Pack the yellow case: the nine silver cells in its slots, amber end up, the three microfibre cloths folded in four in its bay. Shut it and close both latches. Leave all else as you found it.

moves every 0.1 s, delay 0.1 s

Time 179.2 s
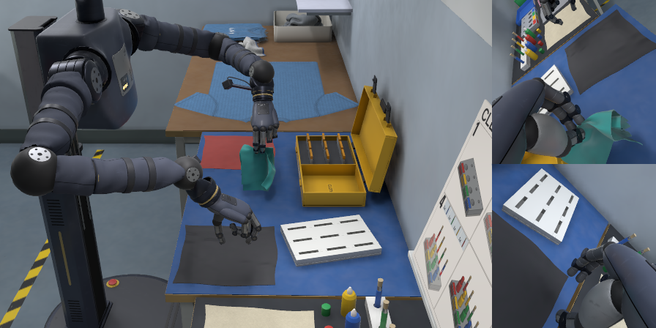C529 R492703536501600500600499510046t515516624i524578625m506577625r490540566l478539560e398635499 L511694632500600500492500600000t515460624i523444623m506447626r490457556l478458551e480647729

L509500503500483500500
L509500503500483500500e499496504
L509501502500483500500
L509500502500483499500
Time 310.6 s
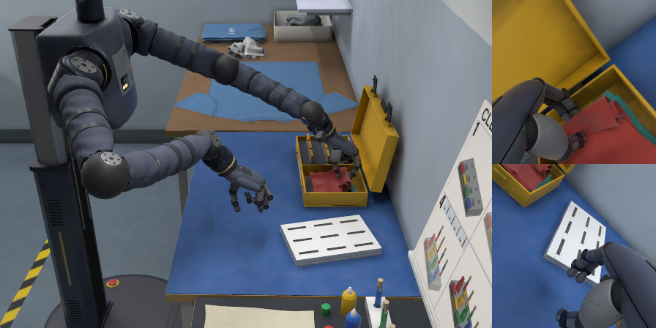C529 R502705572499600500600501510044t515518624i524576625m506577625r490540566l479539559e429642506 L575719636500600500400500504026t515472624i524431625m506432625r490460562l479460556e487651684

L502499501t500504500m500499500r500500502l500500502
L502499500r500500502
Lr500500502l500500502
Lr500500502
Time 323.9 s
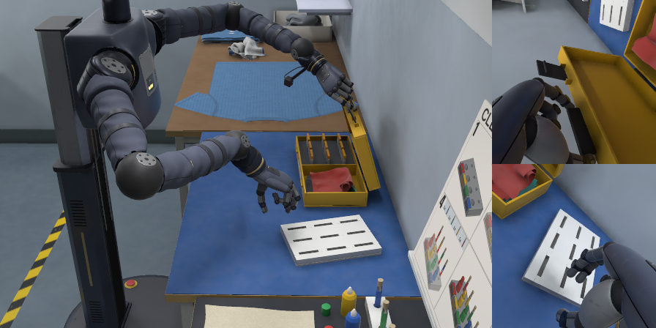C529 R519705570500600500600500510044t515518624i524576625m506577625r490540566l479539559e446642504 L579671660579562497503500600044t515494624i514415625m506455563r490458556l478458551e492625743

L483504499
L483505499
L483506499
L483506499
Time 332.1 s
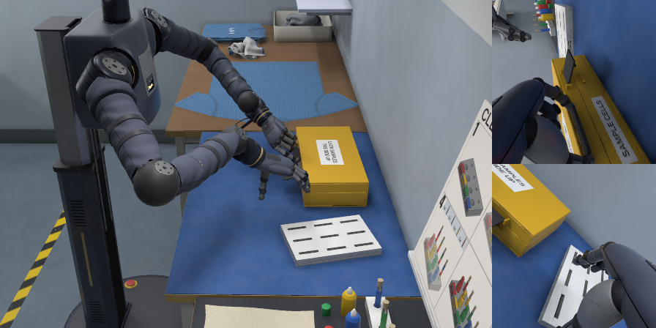C529 R526702593520598507595479521096t516488623i521602625m504606625r487607621l472604602e456651512 L540713661579561498502500600044t515494624i515415625m506455563r490457556l478458551e468658753

R511496544504493488500e516520522
R511496544504493488500e515522524
R511496544505493487500e514521526
R511497545505493487500
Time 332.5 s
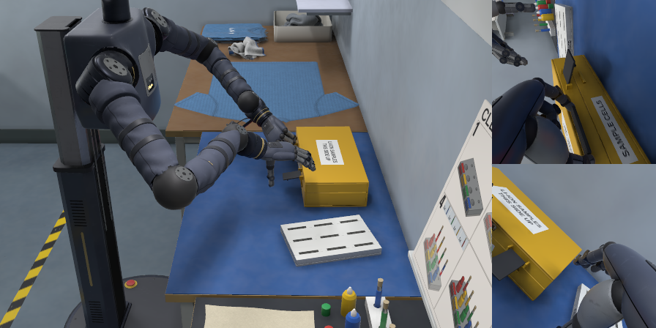C529 R532700612537592515587460529096t516488623i521602625m504606625r487607621l472604602e463660522 L540713661579561498502501600044t515494624i515415625m506455563r490457556l478458551e468658753

R512497544504493488500
R512498544504494488500
R511505539503495490500e508519529
R509514532502496494500e506516526
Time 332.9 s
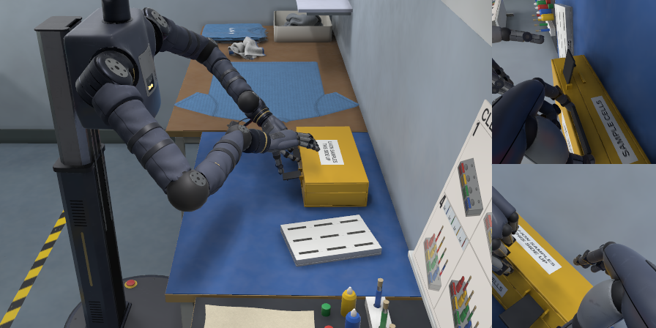C529 R539700632551583523575444535096t516488623i521602625m504606625r487607621l472604602e468669535 L540713661579561498502501600044t515494624i515415625m506455563r490457556l478458551e468658753

R507517523502498497500e502514521
R505517515
R503511507
R501504502
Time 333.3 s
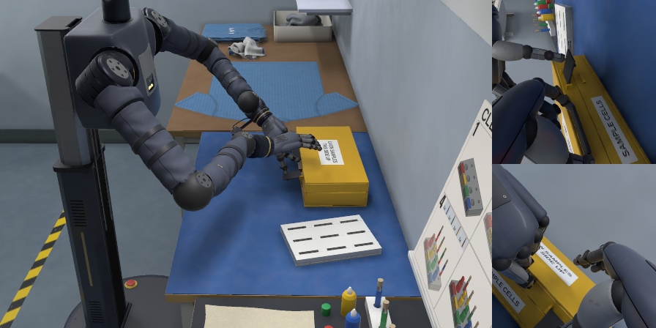C529 R541706638552582525574443535096t516488623i521602625m504606625r487607621l472604602e469674542 L540713661579561498502501600044t515494624i515415625m506455563r490457556l478458551e468658753

hold
Lt503478499i501521498
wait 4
R501502500
R501504500499500500500
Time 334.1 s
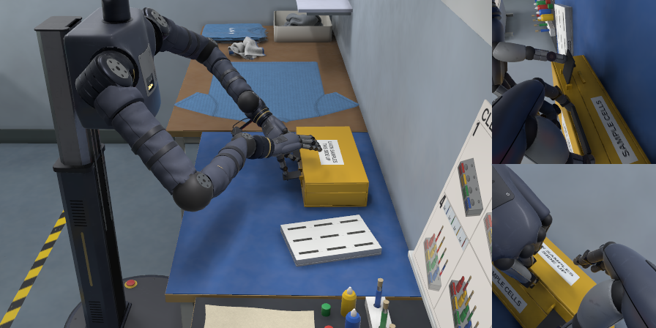C529 R541707638552582525574443535096t516488623i521602625m504606625r487607621l472604602e468674542 L540713661579561498502500600044t515494624i514415625m506455563r490457556l478458551e468658753

R500506500
R501508500
R502509500
R503510500
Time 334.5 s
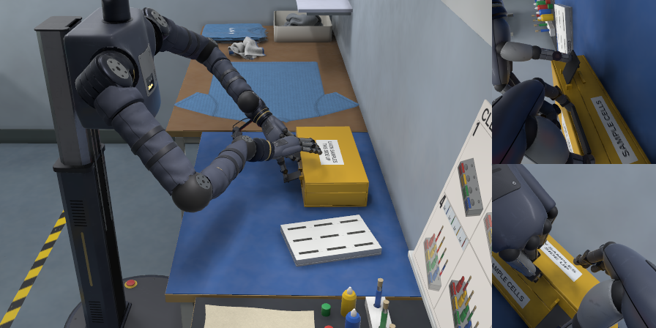C529 R542710638552582524574443536096t516488623i521602625m504606625r487607621l472604602e468675543 L540713661579561498502500600044t515494624i514415625m506455563r490457556l478458551e468658753

R504510501
R505510501
R505508500
R505507499
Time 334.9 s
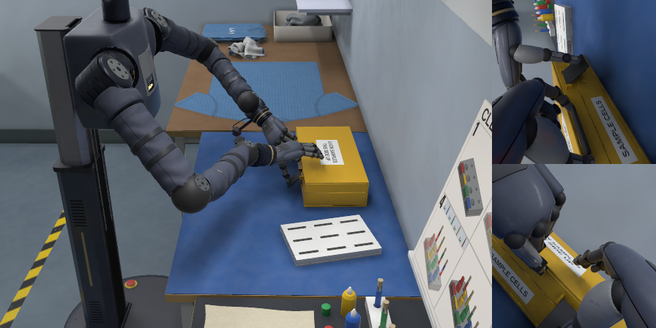C529 R543714638552582524574443536096t516488623i521602625m504606625r487607621l472604602e467677544 L540713661579561498502500600044t515494624i514415625m506455563r490457556l478458551e468658753

R504505500
R504504500
hold
hold
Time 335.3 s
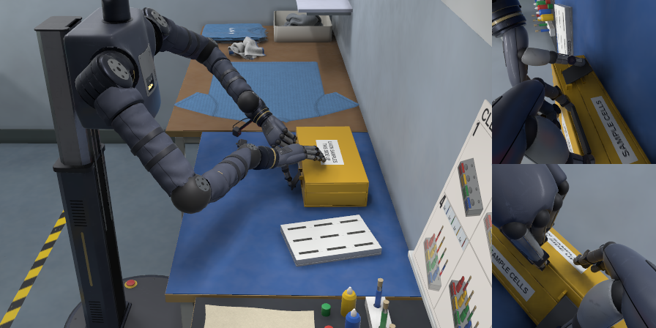C529 R545715638552582524574443536096t516488623i521602625m504606625r487607621l472604602e467677545 L540713661579561498502500600044t515494624i514415625m506455563r490457556l478458551e468658753

hold
hold
hold
hold
hold
hold
hold
hold
hold
hold
hold
hold
hold
hold
hold
hold
hold
hold
Lt502477498
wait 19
R502501500
R504502501
R505502501
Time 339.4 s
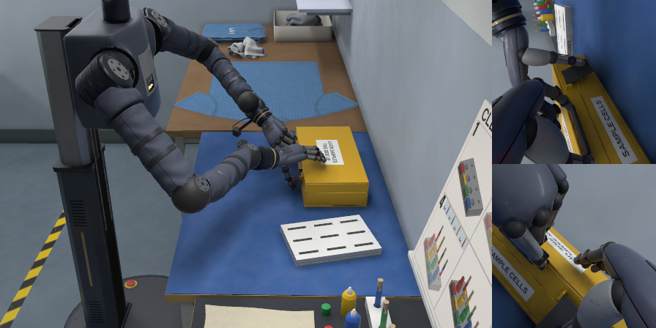C529 R546716638552582524574443536096t516488623i521603625m504606625r487607621l472604602e467678545 L540713661579561498502500600044t514494624i514415625m506455563r490457556l478458551e468658753

R505502500
R505502500
R505503500
R505503500t499500500e503498501
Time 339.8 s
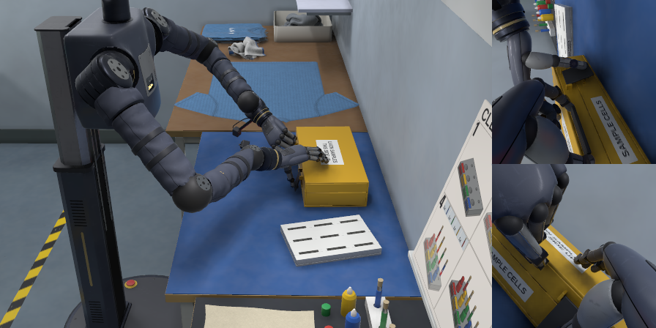C529 R547716638552582524574443536096t515488623i521604625m504606625r487607621l472604602e468678546 L540713661579561498502500600044t514494624i514415625m506455563r490457556l478458551e468658753

R505502500
R504501500
R503501500
R503501500
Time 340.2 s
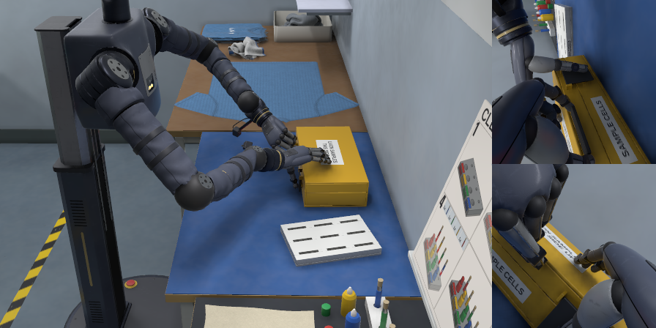C529 R549717638552582524574443536096t515487623i521604625m504606625r487607621l472604602e469677547 L540713661579561498502500600044t514494624i514415625m506455563r490457556l478458551e468658753

hold
R502501500t500501500
R502500500
R502500500
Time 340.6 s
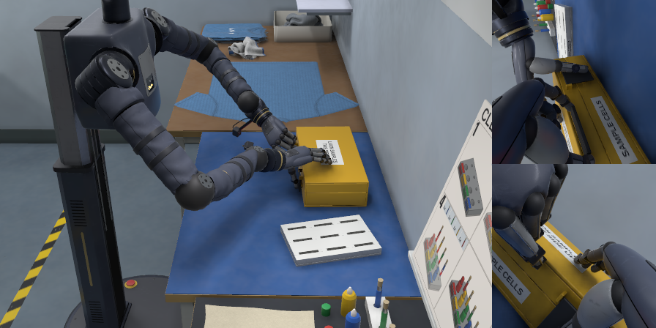C529 R550717638551582524574443536096t515486622i521604625m504606625r487607621l472604602e469677547 L540713661579561498502500600044t514494624i514415625m506455563r490457556l478458551e468658753

R502500500t500502501
Rt500503501
hold
Rt499504501
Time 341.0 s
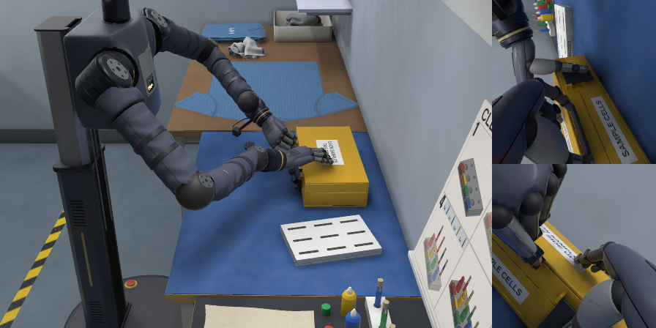C529 R550717638551582524574443536096t516486622i521604625m504606625r487607621l472604602e469677547 L540713661579561498502500600044t514494624i514415625m506455563r490457556l478458551e468658753

Rt499505501
hold
Rt498505501
Rt498505501
R502500500t498505501
Rt498506501
R502500500t498506501
hold
hold
Rt497504500
hold
hold
Rt497505501
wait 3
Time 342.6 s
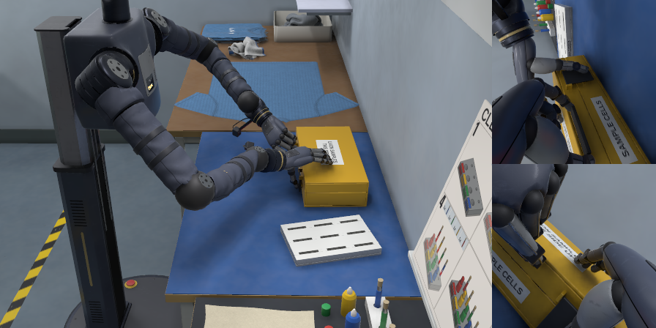C529 R550717638551582524574443535096t515487622i521604625m504606625r487607621l472604602e469677547 L540713661579561498502500600044t514494624i514415625m506455563r490457556l478458551e468658753

hold
hold
Rt497506501
hold
hold
hold
Rt496505501
hold
Rt496506501
hold
Rt497506501
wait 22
R499497500 Lt501482499i502517499
R494494500 Lt501493500i501506500
R489491499t497505501 L497498500t500501500i500499500
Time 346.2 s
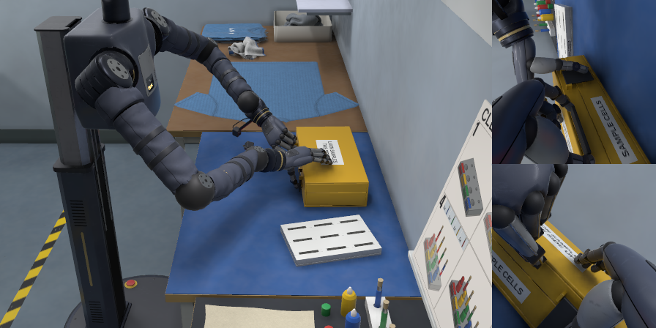C529 R549717638551582524574443535096t514489622i521604625m504606625r487607621l472604602e469677547 L540713661579561498502500600044t514494624i515415625m506455563r490457556l478458551e468658753

R484490498t499503501 L491495500t500502500i500498500
R480489496t502497500 L484490501t500503500i500498500
R478487493500501501500t503495500e496495486 L480487504t500504500i500497500e491490510
R479486489499501502500 L484489514t501511500i500489500m500501504r500501502l500500502
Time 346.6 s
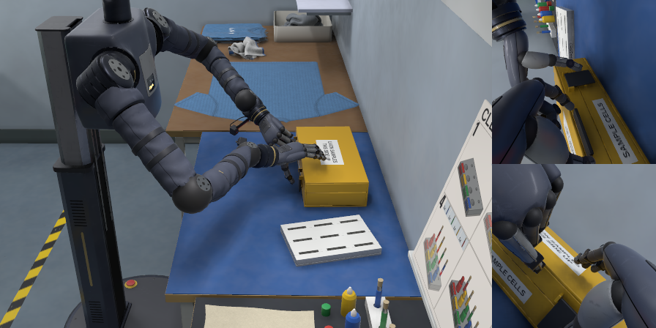C529 R542712637551582524574443535096t513491623i521604625m504606625r487607621l472604602e466676542 L535710662579562498502500600048t514496624i515412625m506455563r490457556l478458551e465655756

R481487486499502503500 L489494524t501509500i500489500m500502507r500502506l501502505
R482489484498502503500 L494498531m500502508r500502504l501503505
R482489484498502503500 L497499532m500500506r500503504l501502505
R482488484498502503500 L498499533m500500504r500502504l500500503
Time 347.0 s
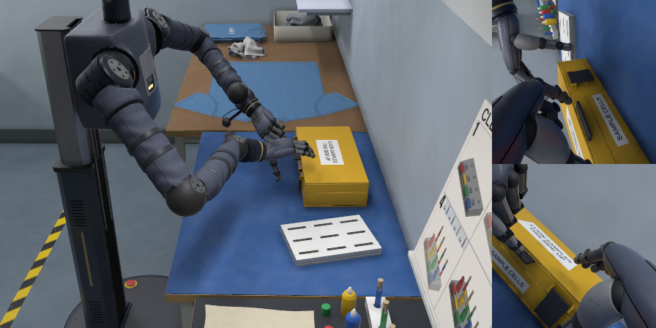C529 R533707631549585521577447534096t515488623i521604625m504606625r487607621l472604602e464673535 L532708673579561498502500600062t515506624i514400625m506457570r490459561l479460556e458647763

R482488484499502504500 L498499533l500500502
R483488483499502504500 L498500533m500500502l500500502
R483488483498502503500e496489485 L498501533r500499502
R482488484498502503500e496489485 L498501533
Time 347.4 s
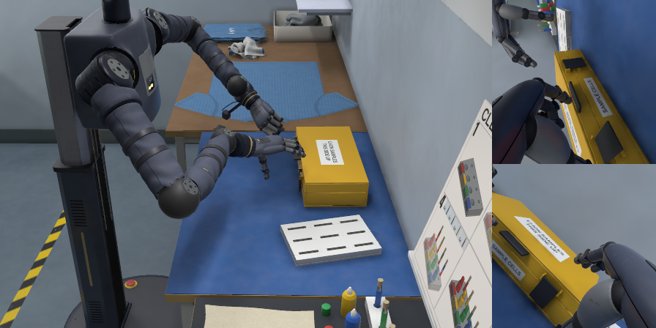C529 R525702624545587518581451532096t515488623i521604625m504606625r487607621l472604602e461669528 L531708687579561498502500600063t515506624i514400625m506457574r490461564l478460559e450640768

R482488484498502503500e495490486 L499502532
R484489485499502503500 L500507527
R487491488499502503500 L501512520
R490494490 L503513513
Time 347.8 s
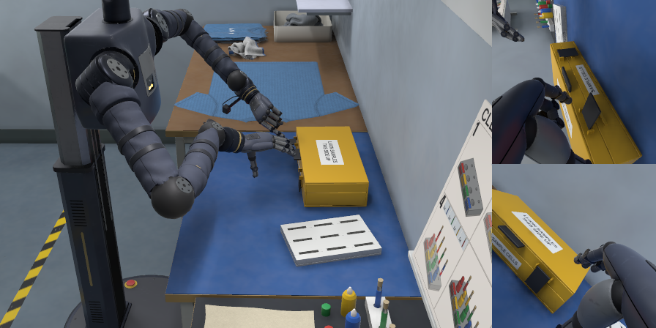C529 R517697617542589516584455531096t515488623i521604625m504606625r487607621l472604602e458666523 L531710699579562498503501600063t515506624i514400625m506457574r490460566l478460559e445637770

R493495493499501501500 L503512507
R496497496 L502507502
L500503500
hold
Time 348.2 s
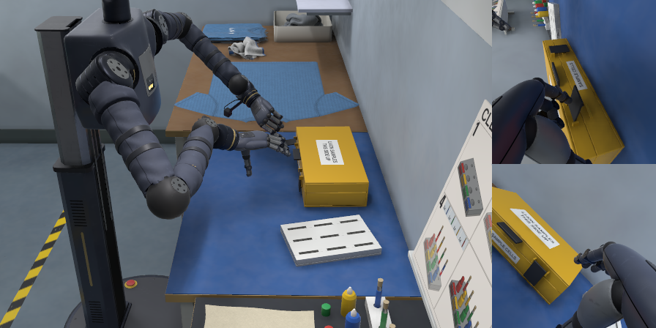C529 R515695615541590514585457530096t515488623i521604625m504606625r487607621l472604602e457665521 L532714702579562498503501600063t515506624i514400625m506457574r490460566l478460559e445640769

hold
L499501500
L499504500
L498507500
L498508500
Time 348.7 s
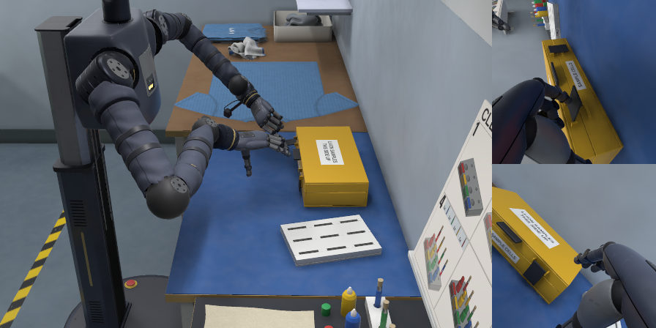C529 R515695615541590514585457530096t515488623i521604625m504606625r487607621l472604602e457665521 L532715702579562498502500600063t515506624i514400625m506457574r490460566l478460559e445641769

L499509499
L502511499
L504512500
L505511500
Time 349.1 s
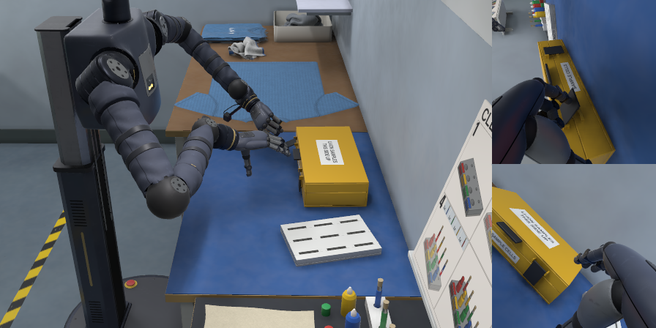C529 R515695615541590514585457530096t515488623i521604625m504606625r487607621l472604602e457665521 L532720702579561498502501600063t515506624i514400625m506457574r490460566l478460559e445645768

L506509501
L506506500
L505505500i501501500
L504504500
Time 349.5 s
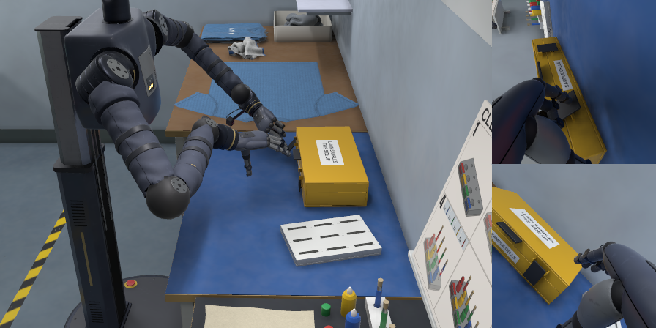C529 R515695615541590514585457530096t515488623i521604625m504606625r487607621l472604602e457665521 L535723702579561498503500600063t515506624i514400625m506457574r490460566l478460559e447647767

hold
hold
hold
L501500500
L503502500
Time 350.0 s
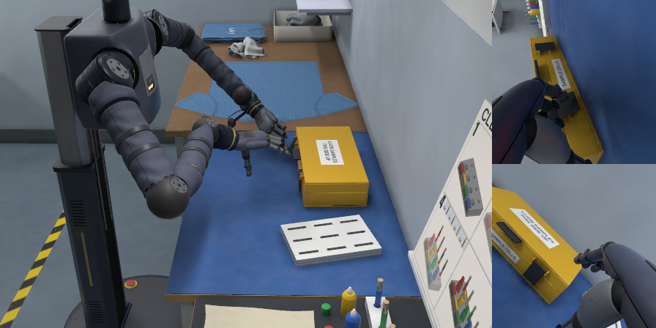C529 R515695615541590514585457530096t515488623i521604625m504606625r487607621l472604602e457665521 L535724702579562498502500600062t515506624i515401625m506457574r490460566l478460559e447648766

L505503500
L505503500
L504502500
L504501500
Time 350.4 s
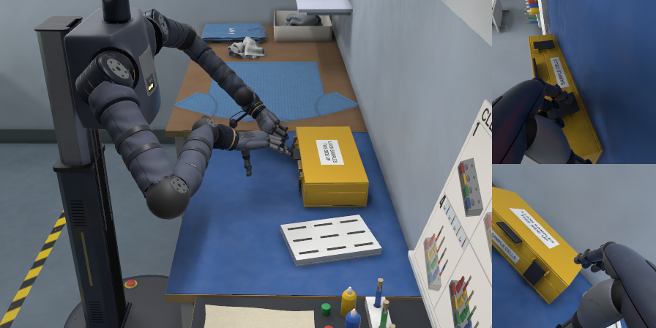C529 R515695615541590514585457530096t515488623i521604625m504606625r487607621l472604602e457665521 L537725702579562498502500600062t515506624i515401625m506457574r490460566l478460559e449649765

R499500500 L504501500i499499500
L504501500
L503501500
L502501500i500501500
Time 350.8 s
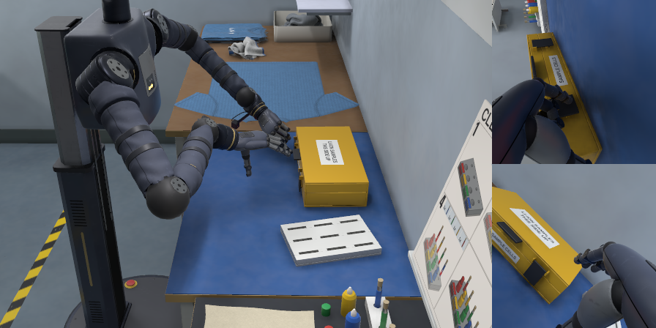C529 R515695615541590514585457530096t515488623i521604625m504606625r487607621l472604602e457665521 L539726702579561498502500600063t515506624i515400625m506457574r490460566l478460559e450649765

R500500500 L502500500
hold
L502500500
L502500500
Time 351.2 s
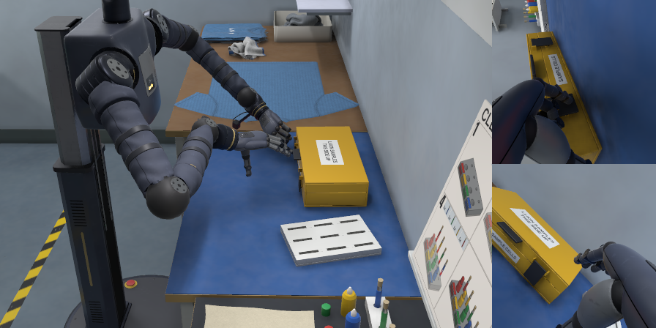C529 R514695615541590514585457530096t515488623i521604625m504606625r487607621l472604602e457665521 L539726702579562498503500600062t515506624i515401625m506457574r490460566l478460559e451649765

L502500500
hold
Li499500501
hold
hold
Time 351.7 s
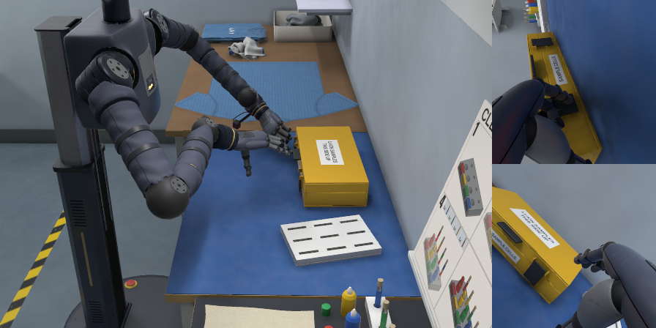C529 R514695615541590514585457530096t515488623i521604625m504606625r487607621l472604602e457665521 L540726702579562497503500600062t515506624i515401625m506457574r490460566l478460559e451649765

hold
hold
Le505496500
hold
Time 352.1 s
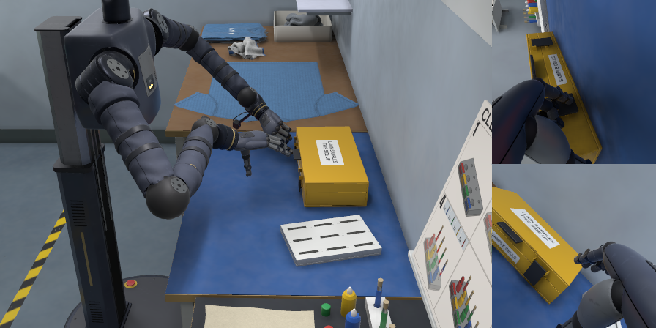C529 R514695615541590514585457530096t515488623i521604625m504606625r487607621l472604602e457665521 L540726702579562497503501600062t515506624i515401626m506457574r490460566l478460559e452649765

Le506495500
hold
Le506495500
hold
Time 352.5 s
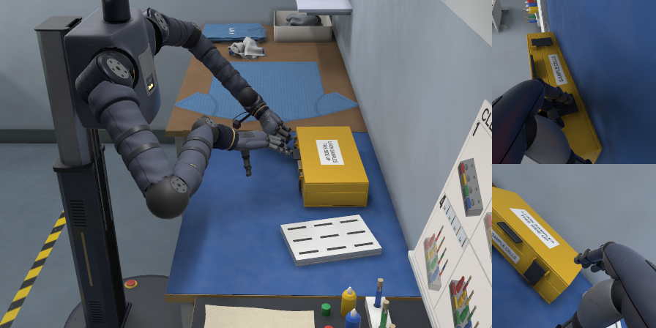C529 R514695615541590514585457530096t515488623i521604625m504606625r487607621l472604602e457665521 L540726702579562497503501600062t515506624i515401626m506457574r490460566l478460559e454646765

Lt500502500i499498499e506494500
L498498500t500506499i498493498
L492494500i499492497
L483491500t500504499
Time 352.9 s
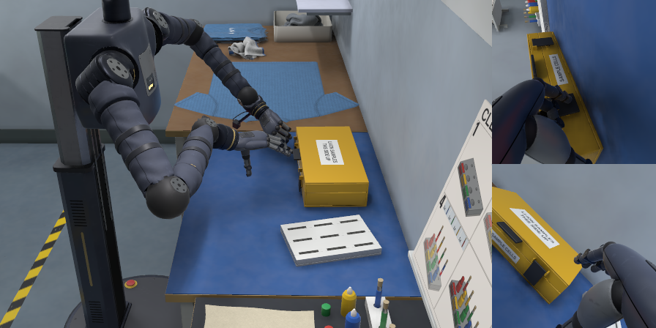C529 R515695615541590514585457530096t515488623i521604625m504606625r487607621l472604602e457665521 L538725702579561498503500600070t515510624i514395624m506457574r490460566l478460559e454644766

L478487501501499500500i501499500
L475481502
L474475504
L475471505
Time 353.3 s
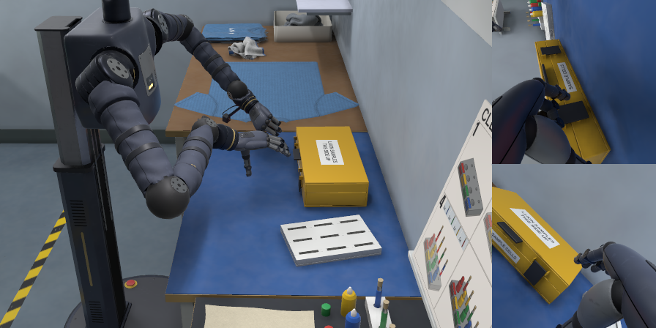C529 R515695615541590514585457530096t515488623i521604625m504606625r487607621l472604602e457665521 L528717703579562499502499600072t515512623i515394623m506457574r490460566l478460559e443639770

L477469505
L479471504
L482475503
L486480504
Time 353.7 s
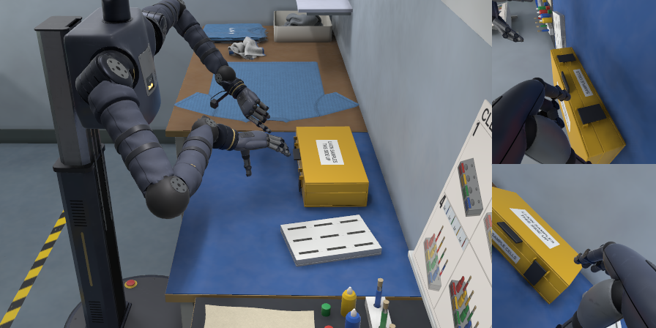C529 R515695615541590514585457530096t515488623i521604625m504606625r487607621l472604602e457665521 L518703706579562499502499600072t515512623i515394624m506457574r490460566l478460559e441620772

L489485503
L493491502
hold
hold
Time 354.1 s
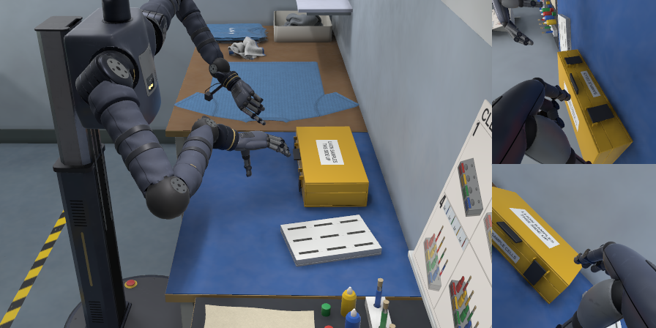C529 R515695615541590514585457530096t515488623i521604625m504606625r487607621l472604602e457665521 L516700707579561499502500600072t515512623i515394624m506457574r490460566l478460559e442611771

hold
hold
hold
hold
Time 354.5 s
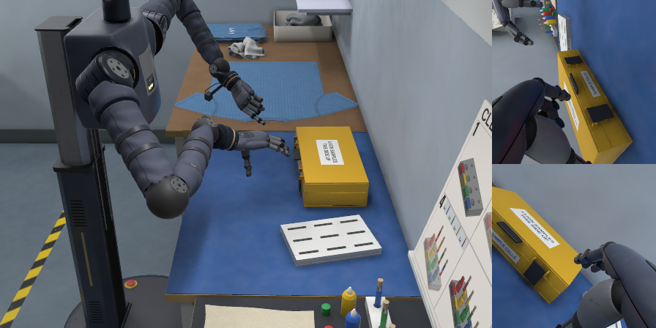C529 R515695615541590514585457530096t515488623i521604625m504606625r487607621l472604602e457665521 L516700707579561499502500600072t515512623i515394624m506457574r490460566l478460559e442611772

hold
hold
hold
hold
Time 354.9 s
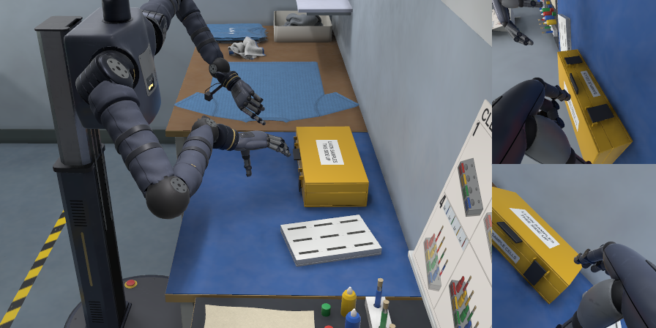C529 R515695615541590514585457530096t515488623i521604625m504606625r487607621l472604602e457665521 L516700707579561499502500600072t515512623i515394624m506457574r490460566l478460559e442611772

done
